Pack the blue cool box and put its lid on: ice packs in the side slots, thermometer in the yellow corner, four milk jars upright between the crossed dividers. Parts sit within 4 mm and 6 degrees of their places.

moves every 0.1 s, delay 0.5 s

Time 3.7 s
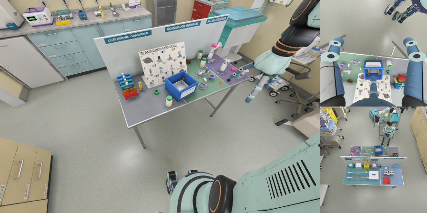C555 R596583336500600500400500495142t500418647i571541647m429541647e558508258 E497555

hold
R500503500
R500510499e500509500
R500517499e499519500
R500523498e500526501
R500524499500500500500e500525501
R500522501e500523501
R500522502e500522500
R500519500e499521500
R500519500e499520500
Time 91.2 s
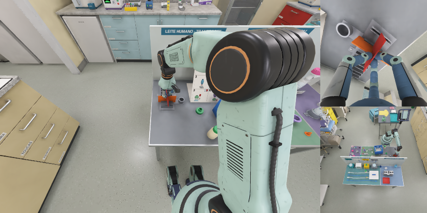C555 R510629364503600503400503491011t500485646i511507646m490507646e538527289 E497555

R502490500500513500500t500503500
R504496501500523501500
R506498501500531502500
R508499500500535502500t500501500
R508499500500537501500
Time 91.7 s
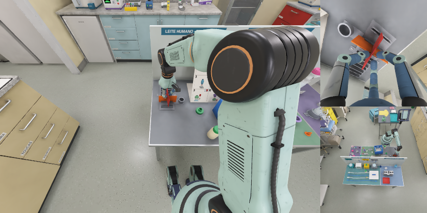C555 R511625364503600503400503492019t500480646i514508646m486509646e538526288 E497555

R508499501500538501500
R508499501500538501500
R508499501500538501500
R507499501500537501500
R507499501500537501500
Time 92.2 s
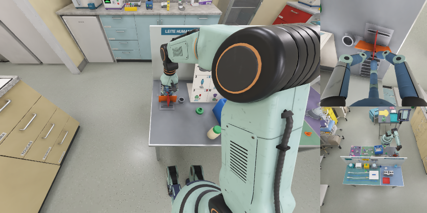C555 R513623364502600502409501541017t500483646i514508646m486509646e540525288 E497555

R507499501500535501500
R507499500500530500500
R505499500500523500500
R503500500500514500500
hold
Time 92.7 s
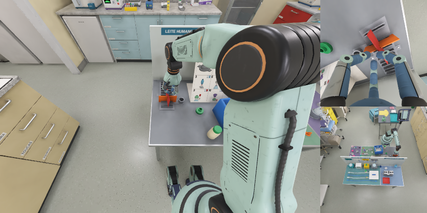C555 R518623364501600500458500591017t500483646i514508646m486509646e542525288 E497555

R500500500500501500500
hold
hold
hold
R501511501500499500500
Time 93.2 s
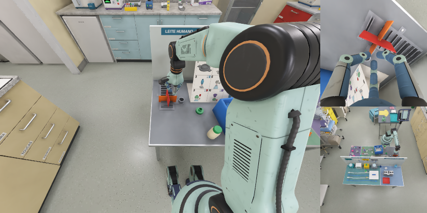C555 R520623364500600500500500600017t500483646i514508646m486509646e542525288 E497555

R502521501
R502523501
R501520500
R501512500
hold
R500500500
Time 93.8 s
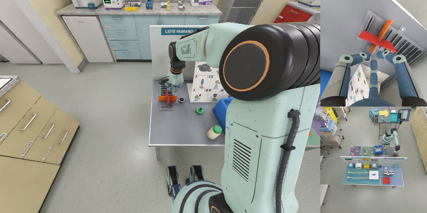C555 R520626365500600500499500600017t500483646i514508646m486509646e542526289 E497555

Rt500504500i496498500m503497500
hold
Rt500504500i496498500m503498500
Rt500504500i496497500m504498500
Rt500504500i496497500
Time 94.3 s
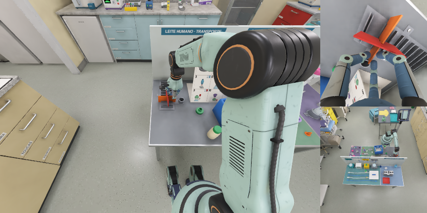C555 R521632365500600500499500600017t500483646i514508646m486509646e542528291 E497555

Rt500500501i496497500m504498500
Rt500499500i500500499m504497500
Rm504497500
Rt500502499i498499499m501499499
Rt500509496i490494495m508495494
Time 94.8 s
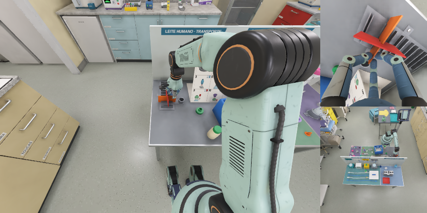C555 R521632365500600500499500600007t500489646i509506647m490506647e542528291 E497555

Rt500515492i482489489m515491488
Rt500518490i479487485m520488484
Rm520488485
hold
hold
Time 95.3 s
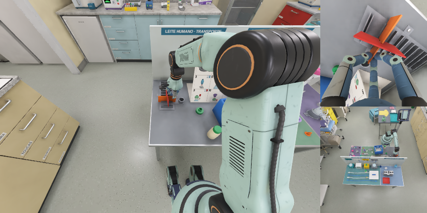C555 R521632365500600500499500600004t500488647i508505646m493505647e542528291 E497555

R500487500
R501473500
R503460499500499500500
R507451498500498500500
R517446495500496500500
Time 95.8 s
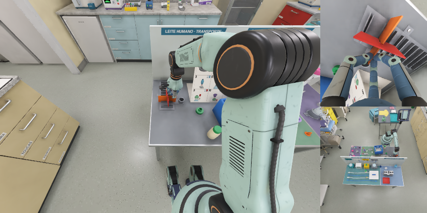C555 R521632365500600500499500600000t500490646i505504645m494504645e542528291 E497555

R527448491500494500500
R536454489500492500500
R543464487499492500500
R551479485499491500500
R557493483499491500500
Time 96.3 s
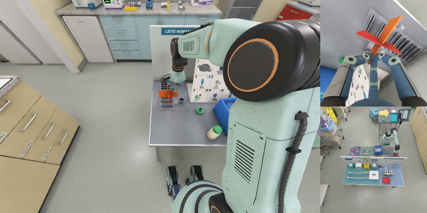C555 R523613364500600500497500600000t500490646i505504645m494504645e545521283 E497555

R560499482500491500500
R561500482500491499500
R561500482500491499500
R561501482499490499500
R560501482499490499500
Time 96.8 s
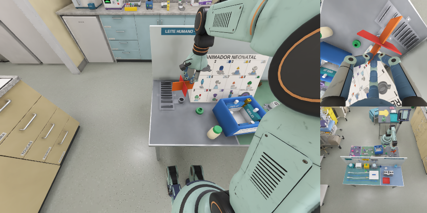C555 R546595358500600500482500598000t500490646i505504645m494504645e553514271 E497555

R560500483500491499500
R560500482500491499500
R560501482500491499500
R558502484500491499500
R553504485499492499500
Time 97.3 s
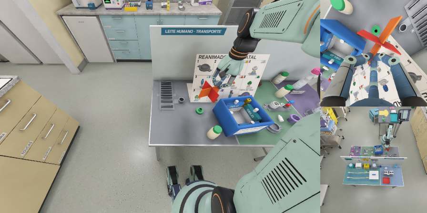C555 R580595348499600500465500594000t500490646i505504645m494504645e558512266 E497555

R541508488499494499500
R526512493500496499500
R513509497
R504503499500499499500
hold
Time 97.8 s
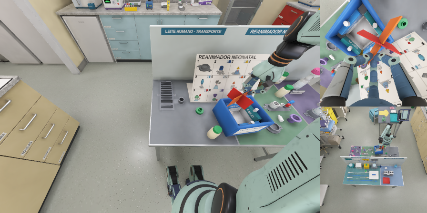C555 R612595339499600501449499586000t500490646i505504645m494504645e566513268 E497555

hold
hold
R499513500498500501500
R498527499497500501500
R499536499497499501500
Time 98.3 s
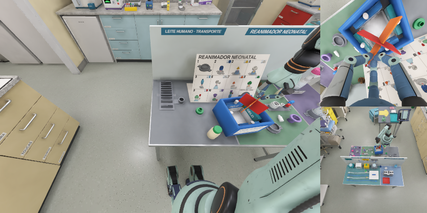C555 R622598336500600500445500583000t500490646i505504645m494504645e569514269 E497555

R499538499
R500533500
R500526500500501500500
R500520499500502500500
R500515498500505500500
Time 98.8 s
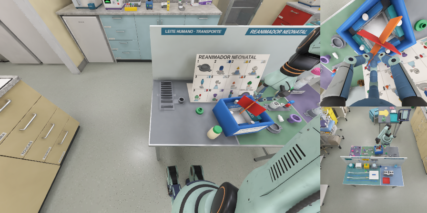C555 R621604336499600498445501583000t500490646i505504645m494504645e570515271 E497555

R502512496501512500500
R503511494501519500500
R503511493500523500500
R503510494500522500500
R502510496500516500500
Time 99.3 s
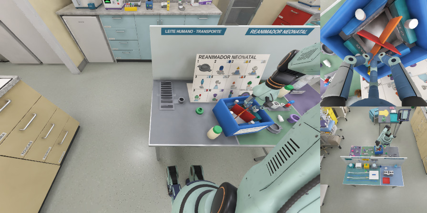C555 R621621335499600496446502584000t500490646i505504645m494504645e574519276 E497555

R501508497500510500500
R500504498
Rm519488486
hold
hold
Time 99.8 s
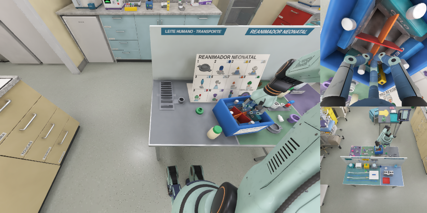C555 R622627332498600498478502598000t500490646i505503645m494504645e576520277 E497555

R499501500t500508496i490494494m510494494
Rt500500499i499500500m501500500
Rt500498500i502501500m498501500
Rt500497500i503502500m497502500
Ri502501499
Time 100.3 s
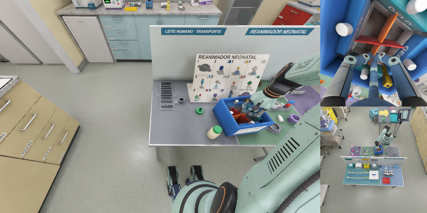C555 R623629332498600498484502599000t500490646i505503645m495504645e576520277 E497555

Rm498501500
Rm497501500
Rt500501499
Rt500501500
Rt500501500m496502501
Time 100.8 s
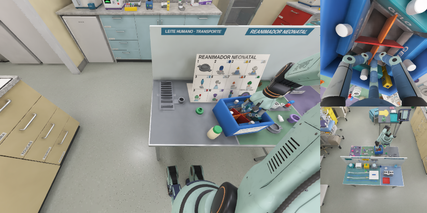C555 R623629332498600498484502599005t500486646i508505646m493505646e576520277 E497555

Rm495502502
hold
hold
R501499501m494502503
R501497501
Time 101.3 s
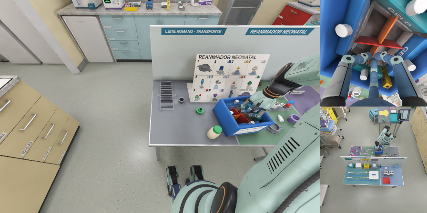C555 R622629332498600498484502599006t500487646i509505645m493505644e576520277 E497555

R501493500
R501490500t500495500i506503500m489505502
R501488500i507504501m491504501
R500484500t500495500m496502500
R499478499
R499473498499498500500m501499499
R499477497497488499500
